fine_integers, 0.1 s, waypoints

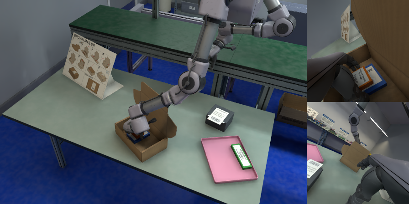R 114 -74 241, 7 36 -93, 34 87 36, 96, tips 15 -12 123, 26 105 124, 5 106 125, -11 40 66, -27 38 60. L 308 383 34, -4 -21 -98, -91 40 -5, 73, tips 15 -2 124, 24 -89 125, 5 -89 125, -11 -41 61, -27 -39 55. Base. Camera -236 1233 1112, 35 -67 -65, -88 -48 1
11403,-7430,24129,5498,30295,5887,9600,1464,-1196,12306,2591,10533,12447,500,10630,12509,-1132,4031,6628,-2704,3763,5995,30822,38304,3432,16230,-25038,2425,7258,1549,-164,12421,2434,-8896,12530,500,-8948,12525,-1146,-4057,6083,-2732,-3851,5490,0,0,0

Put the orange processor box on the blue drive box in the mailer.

11343,-7429,24153,5549,30283,5868,9600,1476,-1133,12343,2555,10557,12450,500,10648,12507,-1114,4010,6653,-2682,3701,5973,30750,38266,3415,16231,-25054,2510,7787,1465,84,12418,2433,-8995,12505,500,-9079,12499,-1168,-4007,6471,-2707,-3795,5789,-28,-14,-3
